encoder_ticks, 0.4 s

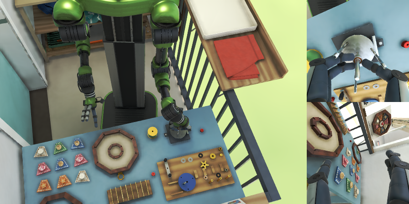R joints -10 -45 138 7 -49 12, 391 -169 153, 99 7 -15, 16 -26 95, 126, tips 0 -75 146, 12 74 147, -12 74 147. L joints 9 -10 122 -38 -97 -118, 387 335 61, -1 0 -100, 16 99 0, 13, tips 0 17 130, 12 -15 130, -12 -12 131. Torso joints 683. Base. Camera 1023 140 1674, -45 2 -89, -1 100 3
1931,1533,3614,2131,1487,2183,126,0,-75,146,12,74,147,-12,74,147,2147,1932,3438,1616,948,708,13,0,17,130,12,-15,130,-12,-12,131,683,0,0,2048

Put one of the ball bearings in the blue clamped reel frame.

1931,1533,3614,2131,1487,2183,126,0,-75,146,12,74,147,-12,74,147,2146,1918,3385,1619,1003,750,10,0,15,129,12,-12,129,-12,-12,131,683,0,0,2048
